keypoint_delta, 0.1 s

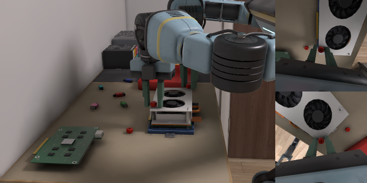R 149 330 1077, 0 100 1, -71 -1 71, 26. L 31 332 922, 0 100 0, 94 0 -33, 26. Base. Camera 409, -1 31 95, 100 4 0

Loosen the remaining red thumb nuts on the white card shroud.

R500499500481500489519500511 L499499500488500482512500519 B500500500
